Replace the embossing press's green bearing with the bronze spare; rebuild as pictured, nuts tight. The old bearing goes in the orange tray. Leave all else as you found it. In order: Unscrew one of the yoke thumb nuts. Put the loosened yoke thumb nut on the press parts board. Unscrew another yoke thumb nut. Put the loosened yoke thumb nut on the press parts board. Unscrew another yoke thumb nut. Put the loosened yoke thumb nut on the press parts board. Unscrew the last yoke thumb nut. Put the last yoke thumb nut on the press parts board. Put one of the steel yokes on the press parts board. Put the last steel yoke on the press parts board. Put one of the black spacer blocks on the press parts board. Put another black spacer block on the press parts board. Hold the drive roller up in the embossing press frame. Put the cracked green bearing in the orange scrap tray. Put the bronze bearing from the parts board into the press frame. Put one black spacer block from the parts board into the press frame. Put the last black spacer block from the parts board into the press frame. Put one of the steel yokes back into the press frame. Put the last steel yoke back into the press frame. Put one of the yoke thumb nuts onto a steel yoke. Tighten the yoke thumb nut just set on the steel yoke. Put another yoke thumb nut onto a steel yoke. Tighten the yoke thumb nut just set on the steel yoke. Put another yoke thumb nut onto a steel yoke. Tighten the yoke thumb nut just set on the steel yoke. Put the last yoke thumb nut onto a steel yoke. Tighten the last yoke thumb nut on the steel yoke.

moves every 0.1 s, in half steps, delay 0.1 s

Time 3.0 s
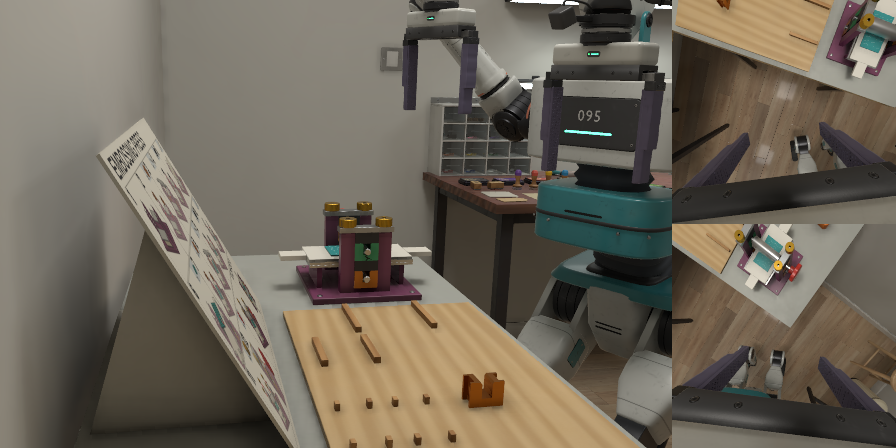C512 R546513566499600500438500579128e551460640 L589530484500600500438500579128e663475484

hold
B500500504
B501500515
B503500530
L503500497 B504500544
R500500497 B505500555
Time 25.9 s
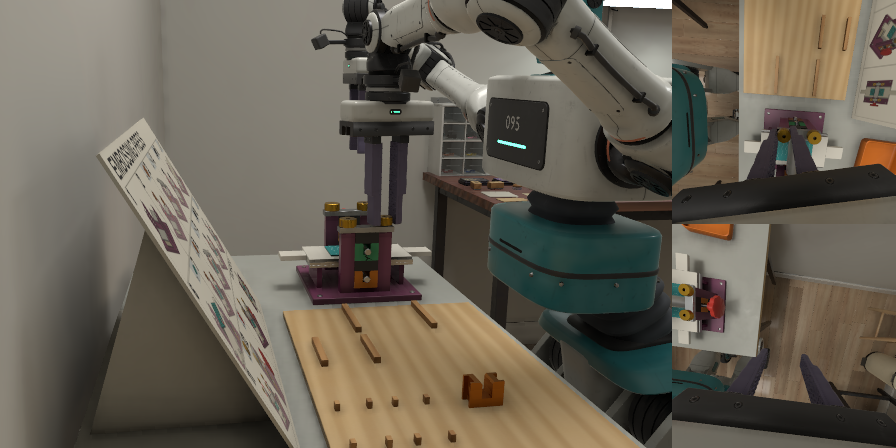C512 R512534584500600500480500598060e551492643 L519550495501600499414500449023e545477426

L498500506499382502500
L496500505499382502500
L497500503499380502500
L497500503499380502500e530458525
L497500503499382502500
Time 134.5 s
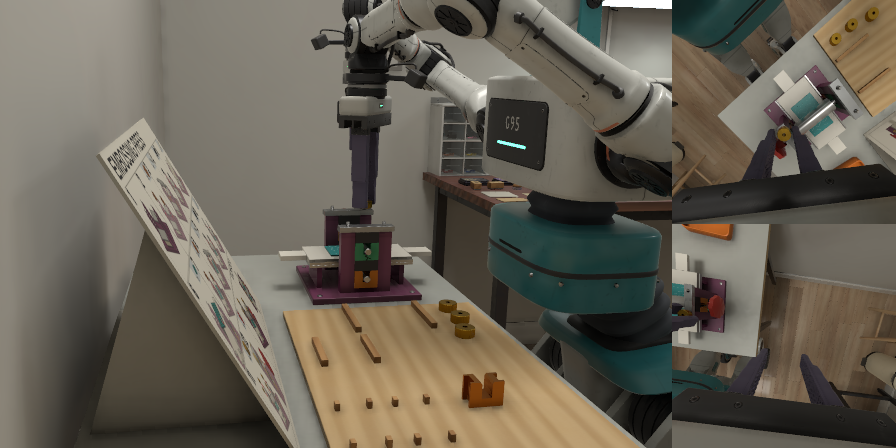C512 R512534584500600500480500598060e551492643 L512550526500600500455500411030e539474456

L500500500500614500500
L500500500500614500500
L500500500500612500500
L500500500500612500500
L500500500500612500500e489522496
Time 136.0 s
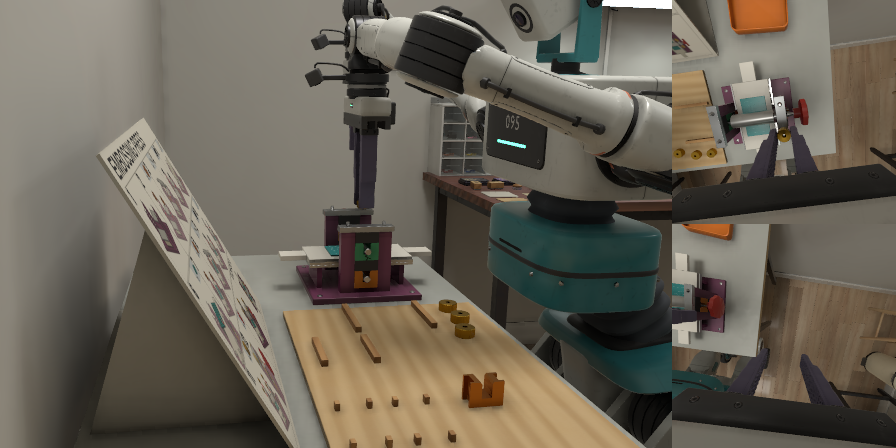C512 R512534584500600500480500598060e551492643 L512550526500600500479500598024e530491453

L499500502500452500500
L499500502500408500500e511476499
L499500502500390500500
L499500502500386500500
L499500502500386500500
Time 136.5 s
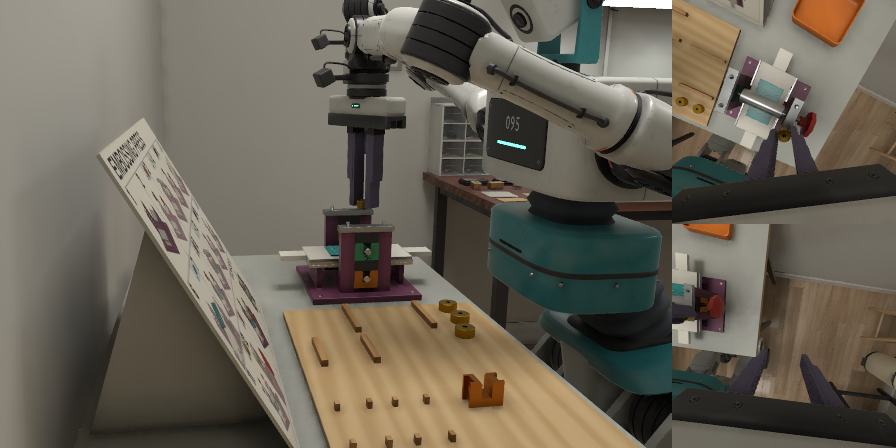C512 R512534584500600500480500598060e551492643 L512550525500600500422500563024e532487453

L499500502499386502500
L499500502499384502500
L499500502500384500500e517466506
L499500504500386500500
L499500504499386502500
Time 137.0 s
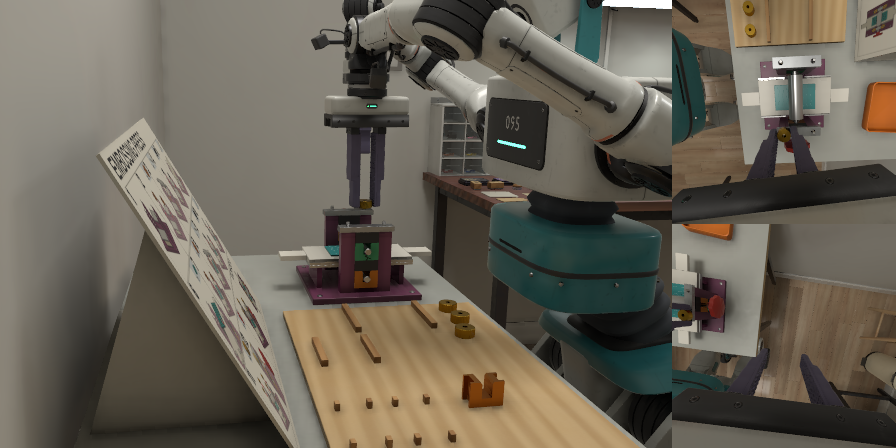C512 R512534584500600500480500598060e551492643 L513550525500600500408500460024e535480454

L497500503499386502500
L497500501499386502500
L497500501499386502500
L497500501499386502500e526464517
L497500501499386502500
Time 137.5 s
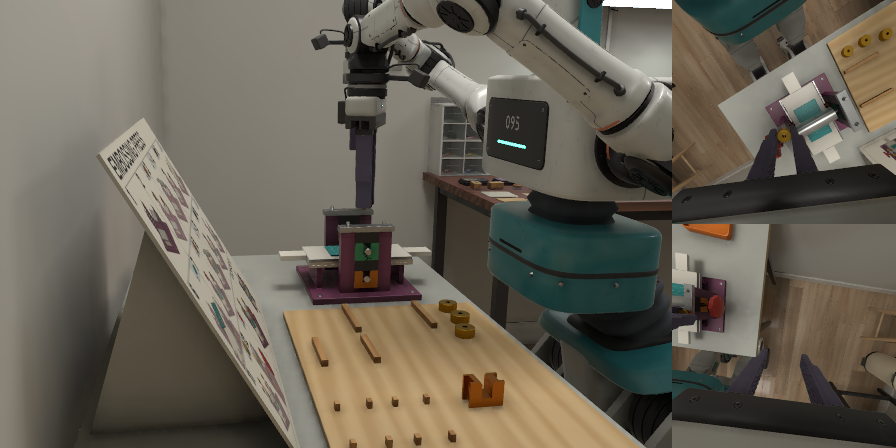C512 R512534584500600500480500598060e551492643 L513550526501600500492500400023e540472456

L497500501499384502500
L497500501499384502500
L497500501499386502500
L498500499498386499500e534468530
L498500499500394500500
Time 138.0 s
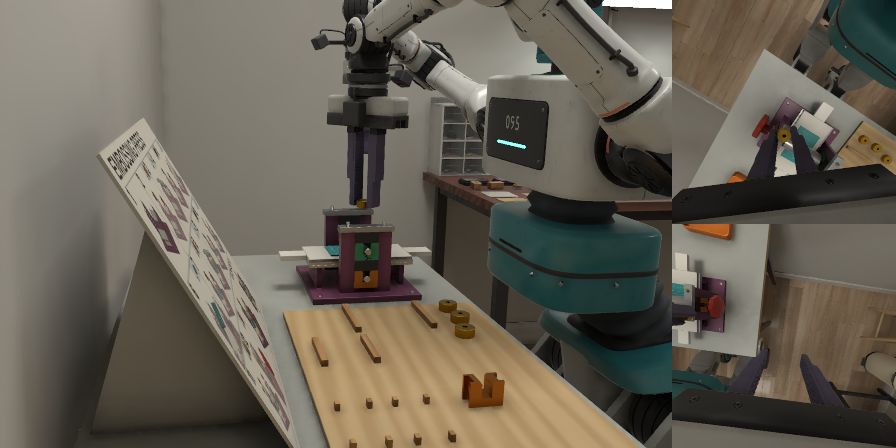C512 R512534584500600500480500598060e551492643 L513550526500600500585500447023e547464462

L498496499500436500500
L498494499500478500500
hold
L500498500
L500498500
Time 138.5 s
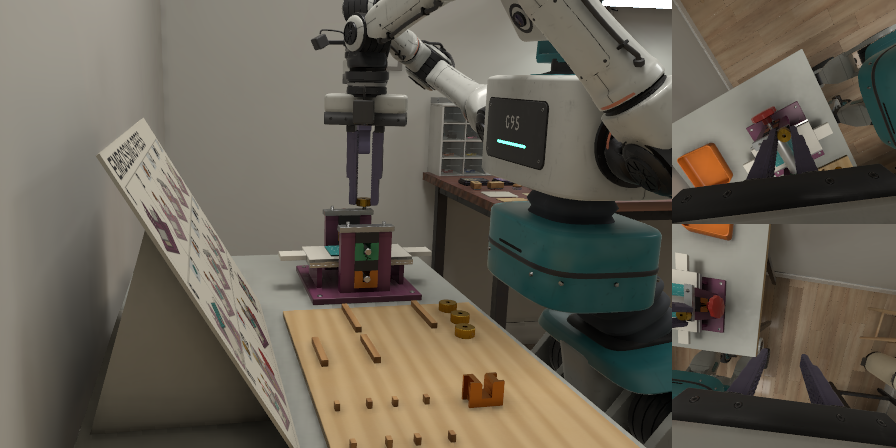C512 R512534584500600500480500598060e551492643 L512549526500600500599500485024e552460466

hold
L501496498500502500500
L502482494500506500500
L508468484500514500500
L519474456500536500500
L529490425498560499500
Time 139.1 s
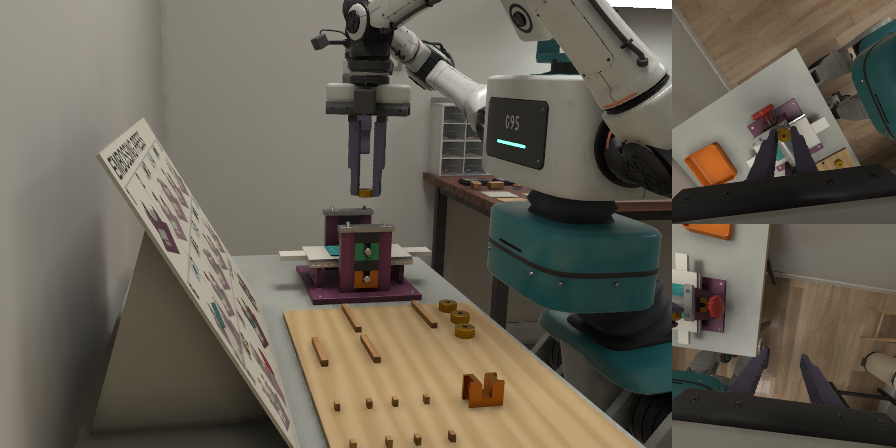C512 R512534584500600500480500598060e551492643 L514544523500600500597500476024e553458463

L535498408500574500500
L537500403501580498500
L537500403499580497500
L537502403498580499500
L539504403498582499500
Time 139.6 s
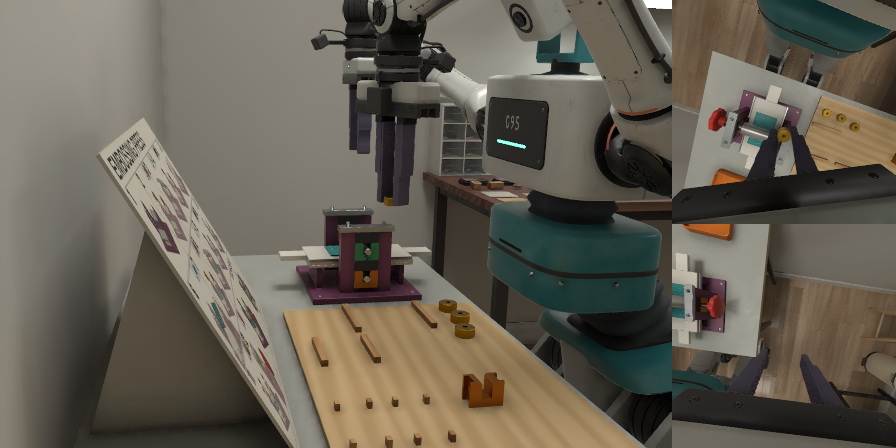C512 R512534584500600500480500598060e551492643 L523544497500600501556501417024e557459435

L539508403498582499500
L536522405498582499500e536546407
L535536408498582499500e538554414
L534544412498580499500e540562419
L533548414498580499500e545568424
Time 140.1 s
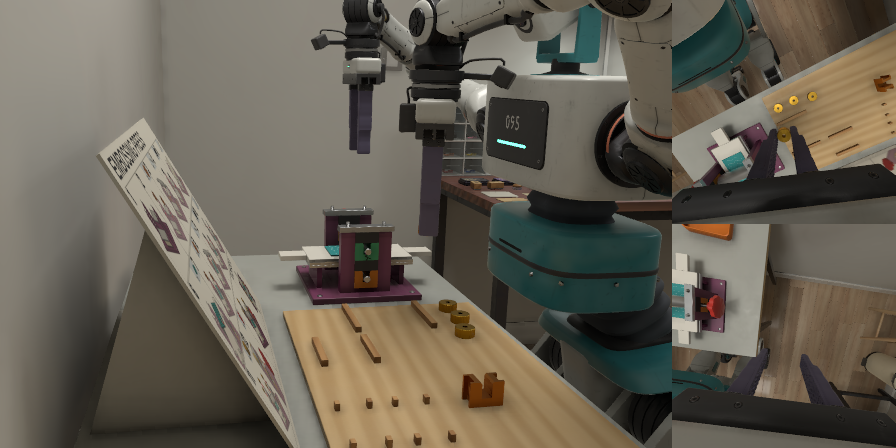C512 R512534584500600500480500598060e551492643 L533550471499600501481501402024e566472406

L533548414498582499500e552572429
L533548414498580499500e562574434
L532548418498578499500e569572445
L529544425498572499500
L524534443498556499500
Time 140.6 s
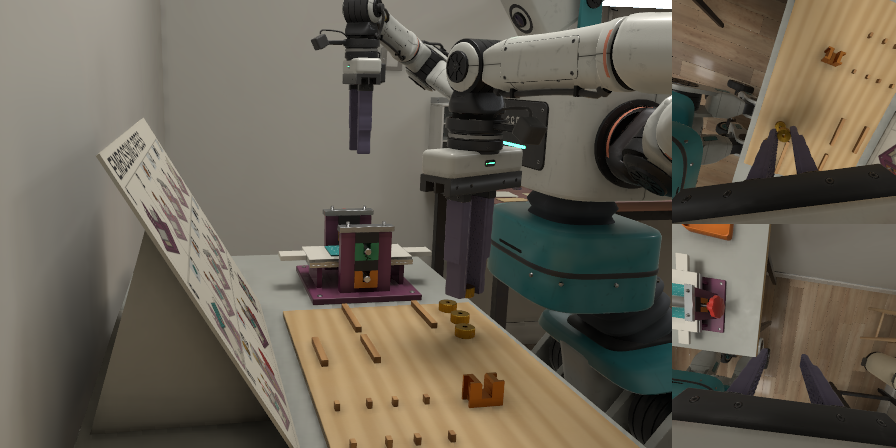C512 R512534584500600500480500598060e551492643 L542563448500600501419500442024e583492387

L515522461498538499500
L507510479498518499500
L502502494
hold
hold
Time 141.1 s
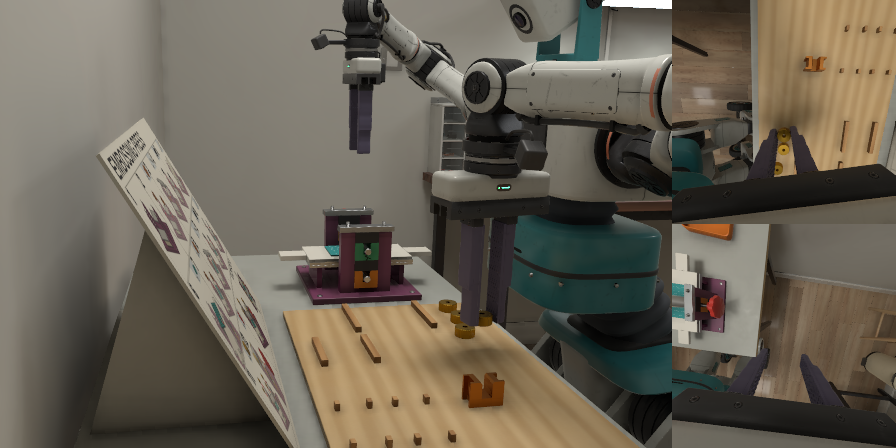C512 R512534584500600500480500598060e551492643 L545567440500600500407500463024e592501382

L500514500500500500500
L500530500
L500532500
L500526500
L500520500
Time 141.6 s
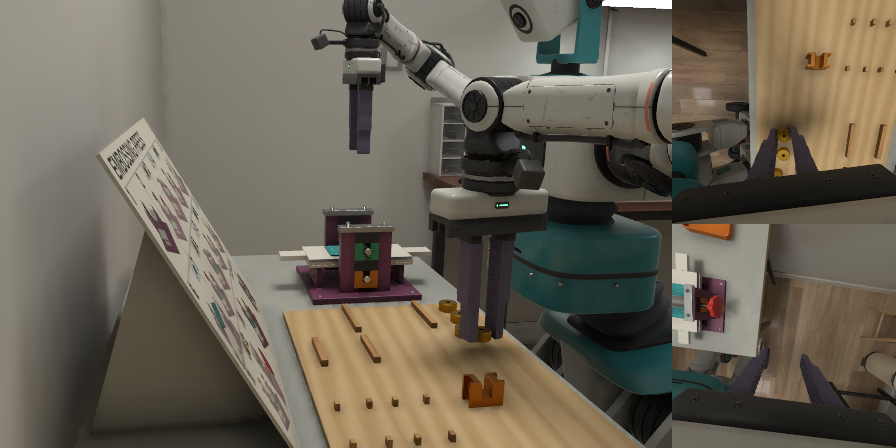C512 R512534584500600500480500598060e551492643 L545573440500600500407500463024e591503382

L499516502500500500514
hold
L500502500
hold
hold
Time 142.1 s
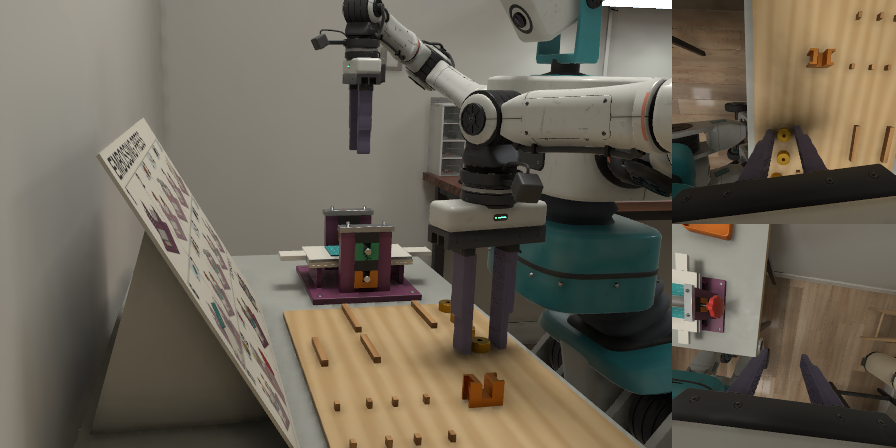C512 R512534584500600500480500598060e551492643 L545576440500600500407500463038e591504382

hold
L500478500
L499456502500502500500
L494448513500508500500e489472507
L487450525500518500500e475460513
L476452551500532500500e445446526
